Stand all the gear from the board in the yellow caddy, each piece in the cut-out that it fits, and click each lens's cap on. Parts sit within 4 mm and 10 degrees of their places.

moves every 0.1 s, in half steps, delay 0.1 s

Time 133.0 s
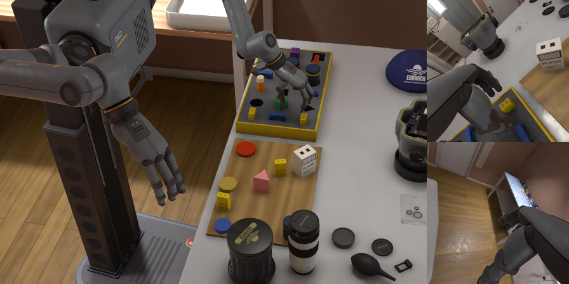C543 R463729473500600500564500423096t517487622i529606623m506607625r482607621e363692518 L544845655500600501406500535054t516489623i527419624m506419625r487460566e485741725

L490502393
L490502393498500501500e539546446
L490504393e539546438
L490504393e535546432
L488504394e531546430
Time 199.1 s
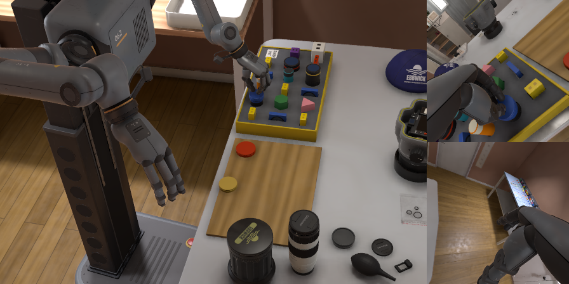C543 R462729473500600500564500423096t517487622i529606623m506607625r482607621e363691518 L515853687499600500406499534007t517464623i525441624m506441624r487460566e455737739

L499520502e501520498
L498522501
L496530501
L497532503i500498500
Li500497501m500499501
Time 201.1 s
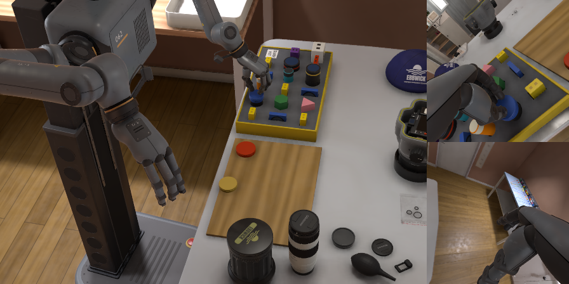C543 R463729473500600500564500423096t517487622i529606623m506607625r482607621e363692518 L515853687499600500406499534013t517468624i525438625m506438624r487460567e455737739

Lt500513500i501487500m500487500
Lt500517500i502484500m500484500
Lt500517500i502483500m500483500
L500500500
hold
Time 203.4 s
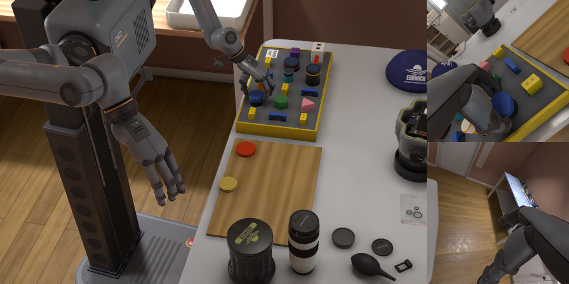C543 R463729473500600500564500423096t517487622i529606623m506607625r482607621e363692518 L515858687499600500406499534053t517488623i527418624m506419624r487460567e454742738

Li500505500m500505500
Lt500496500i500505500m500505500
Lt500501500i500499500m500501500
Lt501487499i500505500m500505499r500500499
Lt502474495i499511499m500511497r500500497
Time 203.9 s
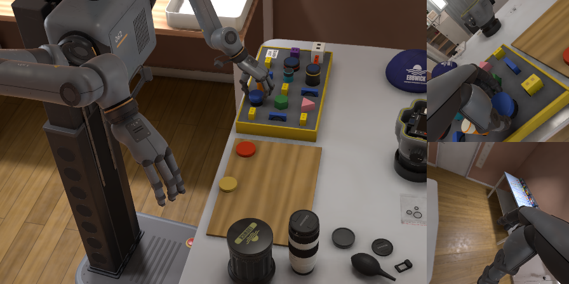C543 R463729473500600500564500423096t517487622i529606623m506607625r482607621e363692518 L515857687499600500406499534047t517486624i526422625m506423625r487460567e454742739

Lt503465490i499517497m500516495
L500496500i499517496m500517494r500500497
L500488500t503466490i498520496m500520494r500500497
L500484500r500500497
Lr500500497
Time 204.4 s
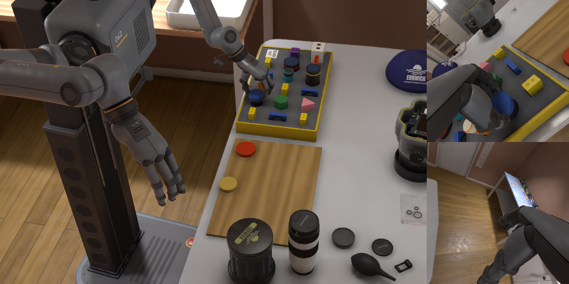C543 R463729473500600500564500423096t517487622i529606623m506607625r482607621e363692518 L515856687499600500406499534042t516482624i526424625m506424624r487460562e454741739

L500496500t504465489r500500497
hold
Lm500518494r500499497
hold
L500506500t502482497i499510499m500510498r500500499
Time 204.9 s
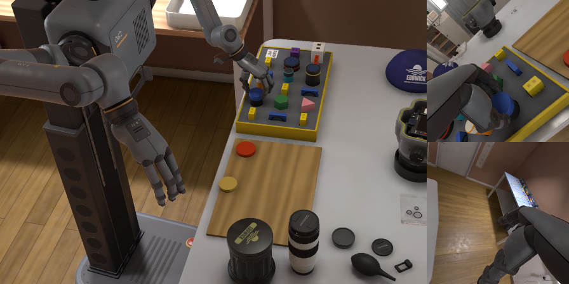C543 R463729473500600500564500423096t517487622i529606623m506607625r482607621e363692518 L515855687499600500406499534042t516482624i526424625m506424625r487459558e454740739

L500514500t500501500i500501500m500501500r500501502
L500514500i500499500m500499500r500501502
Lt500501500i500499500m500498500
Lt500501500i500498500m500498500
Lt500502500i500497500m500497500
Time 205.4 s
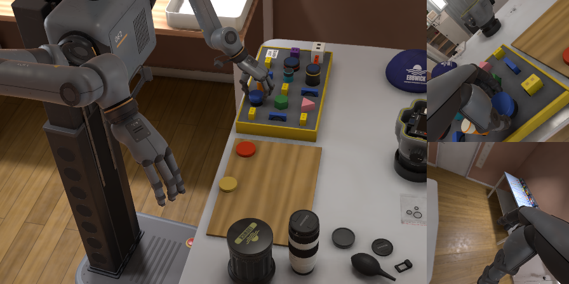C543 R462729473500600500564500423096t517487622i529606623m506607625r482607621e363692518 L515857687499600500406499534047t516485624i526422625m506422625r487460559e453743739

Lt500508500i501491500m500492500r500500503
Lt500511500i501488500m500489500r500500505
L500498500t500509500i501492500m500492500r500500505
L500494500t500504500r500500504
L499482498r500500503
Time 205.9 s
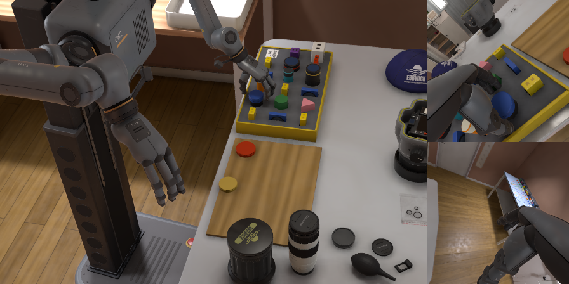C543 R463729473500600500564500423096t517487622i529606623m506607625r482607621e363692518 L515857687499600500406499534067t516495624i527411625m506412625r487460564e454742739

L499468498e515464500
L494464479500502500500e522462498
L484472450500504500500e524480496
L477486423500506500500
L470504406500508500500
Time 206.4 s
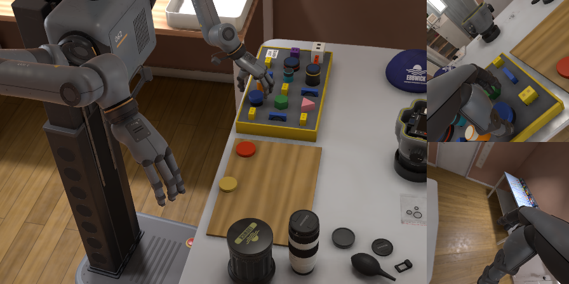C543 R462729473500600500564500423096t517487622i529606623m506607625r482607621e363692518 L513851682499600500407499535068t516496624i527411625m506411625r487460567e457736738

L468516397500510500500
L470518396500510500500
L470518396500510500500e512580476
L470520396500508500500e512582470
L469520394500508500500e510586462
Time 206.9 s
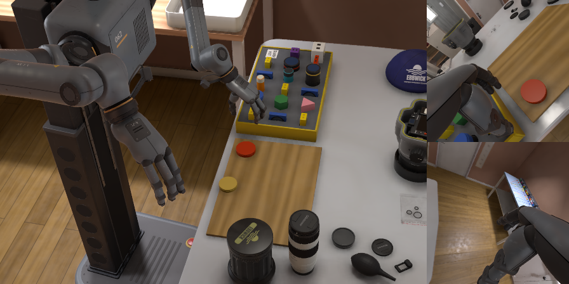C543 R462729473500600500564500423096t517487622i529606623m506607625r482607621e363692518 L505854653499600500410499544068t516496624i527411625m506411625r487460567e460753735

L468518397498510501500e508584454
L468518397498510501500e509580448
L470518398500510500500
L470518396500510500500
L470520396500508500500
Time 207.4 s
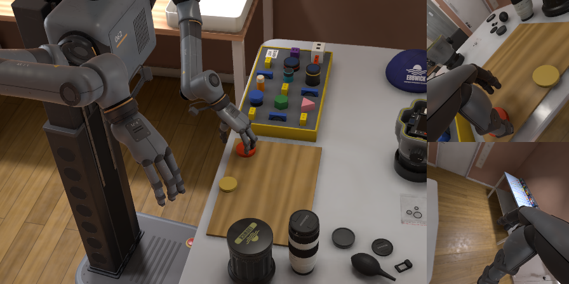C543 R462729473500600500564500423096t517487622i529606623m506607625r482607621e363692518 L496860624499600500414499552068t516496624i527411625m506411625r487460567e463775722

L471520402500508500500e510560429
L474518412498508501500e511548433
L479520431498506501500e506536445
L486524456
L492520477
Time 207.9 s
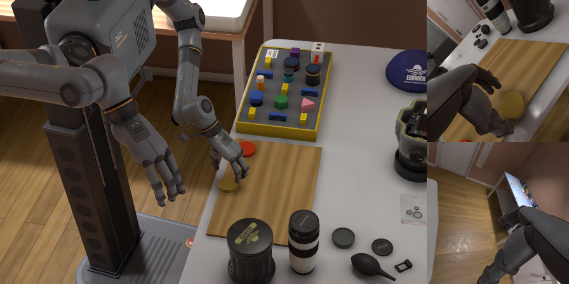C543 R462729473500600500564500423096t517487622i529606623m506607625r482607621e363692518 L489865601499600500418499557068t516496624i527411625m506411625r487460567e464791703

hold
L500502500500502500500
hold
hold
L502508499498500499500
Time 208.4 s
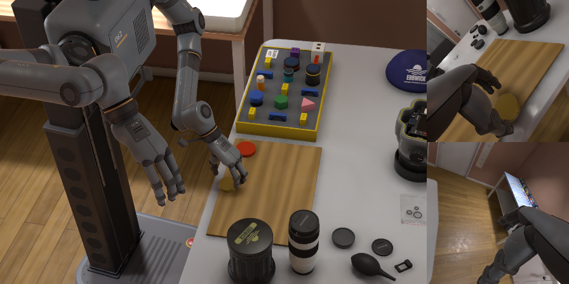C543 R462729473500600500564500423096t517487622i529606623m506607625r482607621e363692518 L489867600499600500418499558068t516496624i527411625m506411625r487460567e464792700

L501518498497500497500
L499522498
L500522500
L501520502
L501514502
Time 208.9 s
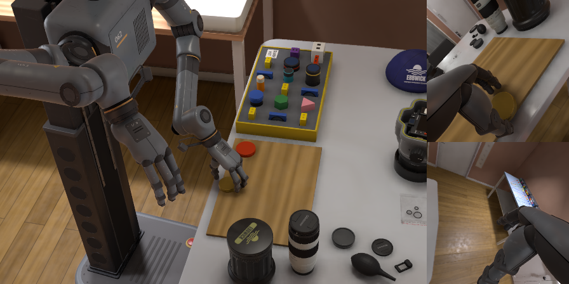C543 R462729473500600500564500423096t517487622i529606623m506607625r482607621e363692518 L489872599501600499418501558068t516496624i527411625m506411625r487460567e463794699

L500506500
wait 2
Lt501499500m500503500
Lt501497500i500503500m500505500
hold
Lt500497500m500505500
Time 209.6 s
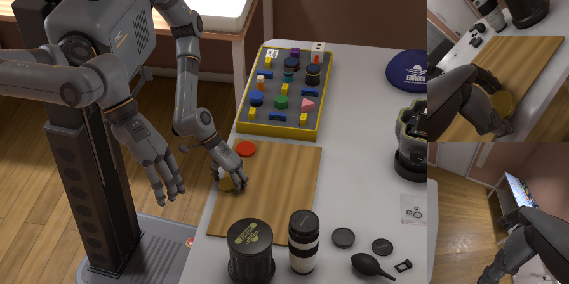C543 R463729473500600500564500423096t517487622i529606623m506607625r482607621e363692518 L489873599501600499418501558066t517495624i527411625m506413625r487460567e462794699

Lt500497500i500503500m500505500
Lt500497500m500505500
Lt500497500i500503500m500505500
Lt500496500i500503500m500506500
Lt500501500i500503500m500501500
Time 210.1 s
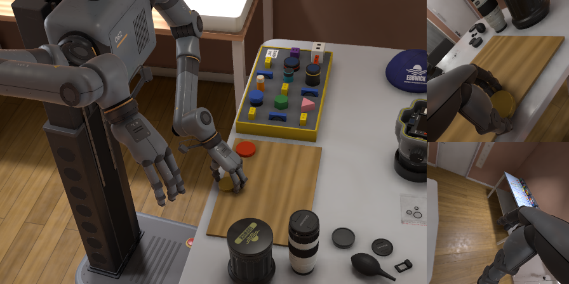C543 R462729473500600500564500423096t517487622i529606623m506607625r482607621e363692518 L489873599501600499418501558057t517491624i527416625m506420625r487460567e462794699

Li500504500
Li500504500
Li500505500
Li500505500
Li500502500
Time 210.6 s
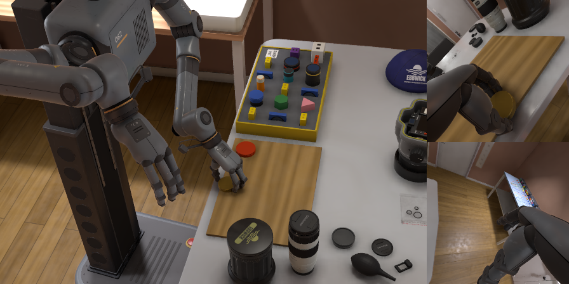C543 R462729473500600500564500423096t517487622i529606623m506607625r482607621e363692518 L489873599501600499418501558055t517492624i526422625m506421625r487460567e462794699

Lt500496500m500503499
Lt500491500i500503499m500505499r500500498
L500498500t500488500i500505499m500506499r500500497
L501482502t501489499
L505464509t501488499i500506499m500505499r500500497
L521458530500496500500t501489499r500500497
L538458554500492500500m500506499e515464548
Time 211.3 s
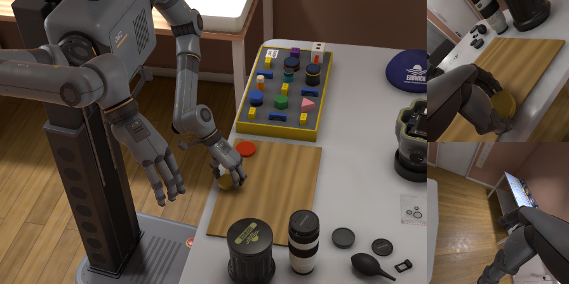C543 R463729473500600500564500423096t517487622i529606623m506607625r482607621e363692518 L489869600501600499419501558051t517490624i526423625m506423625r487460563e463793700

L549466574500490500500r500500497e516454558
L558474584500490500500e512448561
L559478588501488502500e508446558
L561478587500488500500m500505499r500499498e506444554
L559478588500488500500e505442550
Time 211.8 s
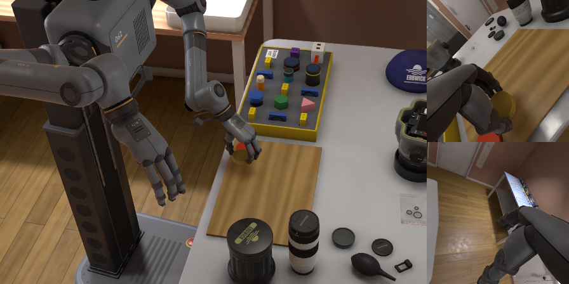C543 R463729473500600500564500423096t517487622i529606623m506607625r482607621e363692518 L503861619500600499414501550051t517491624i526423625m506423625r487460559e466781715

L559478588502488499500e506440544
L559476588502488499500r500499499e505438540
L561478587500488500500e504438536
L561478587500486500500e505438532
L559478588501486502500r500499499
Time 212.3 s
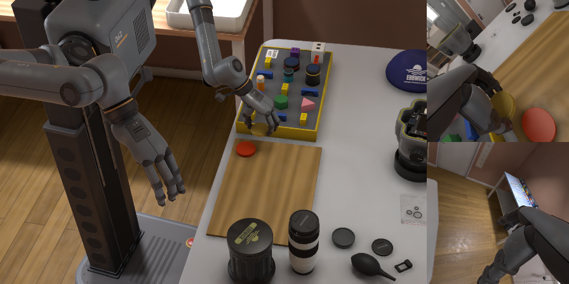C543 R463729473500600500564500423096t517487622i529606623m506607625r482607621e363692518 L519855643500600499409500540051t517491624i526423625m506423625r487458557e467764727

L559480588501488502500
L559480588502488499500
L559480588502488499500
L559478588500488500500
L561478587500488500500
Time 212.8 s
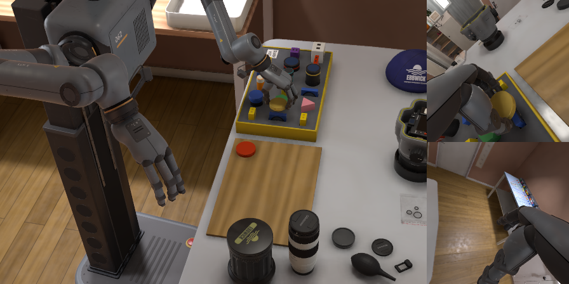C543 R463729473500600500564500423096t517487622i529606623m506607625r482607621e363692518 L535849667499600500404499529051t517491624i526423625m506423625r486457557e468749733

L562480589502488499500
L559480588502488499500e513462501
L561478587500486500500
L561482587500486500500
L559488588500488500500
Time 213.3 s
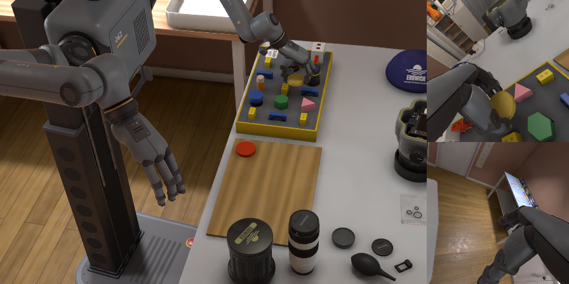C543 R462729473500600500564500423096t517487622i529606623m506607625r482607621e363692518 L551844690499600500402499518051t517491624i526423625m506423625r486457557e470739734

L553498581502490499500
L547506568502490499500
L533518547
L520522528
L508516512
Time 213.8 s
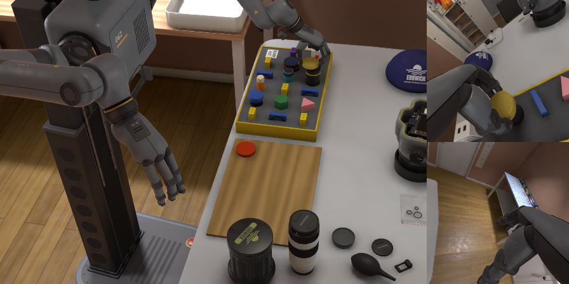C543 R463729473500600500564500423096t517487622i529606623m506607625r482607621e363692518 L564843709499600500400499509051t517491624i526423625m506423625r486457557e474739732

hold
hold
hold
L502506499
L504514501499500498500
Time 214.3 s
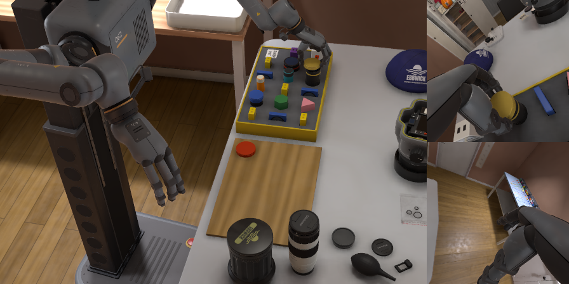C543 R462729473500600500564500423096t517487622i529606623m506607625r482607621e363692518 L565846711499600500400499509051t517491624i526423625m506423625r486457557e475741731

L504520499
L500520500
L500512500
hold
hold
